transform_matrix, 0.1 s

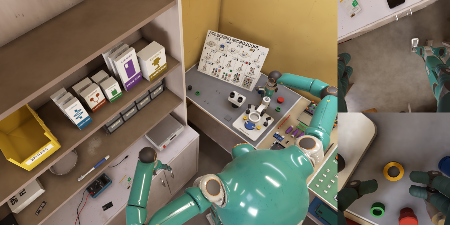R 492 -385 37, 0 1 -100, 90 -43 0, 43, tips 0 -31 130, 12 30 131, -12 29 131. L 223 421 204, 0 0 -100, 0 -100 0, 126, tips 0 75 145, 12 -74 147, -12 -74 147. Base. Camera -198 390 1350, 54 -11 -84, -33 -94 -9
right matrix: 0.431 0.903 0.002 0.492 0.903 -0.430 0.013 -0.385 0.012 -0.004 -1.000 0.037; gripper: 0.043; thumb: 0.000 -0.031 0.130; index: 0.012 0.030 0.131; middle: -0.012 0.029 0.131
left matrix: 1.000 0.001 -0.003 0.223 0.000 -1.000 -0.003 0.421 -0.003 0.003 -1.000 0.204; gripper: 0.126; thumb: 0.000 0.075 0.145; index: 0.012 -0.074 0.147; middle: -0.012 -0.074 0.147
base: 0.000 0.000 0.000

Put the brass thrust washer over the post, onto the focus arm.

right matrix: 0.430 0.903 0.002 0.491 0.903 -0.430 0.013 -0.383 0.013 -0.003 -1.000 0.015; gripper: 0.044; middle: -0.012 0.030 0.131
left matrix: 1.000 0.000 -0.003 0.223 0.000 -1.000 -0.003 0.421 -0.003 0.003 -1.000 0.204
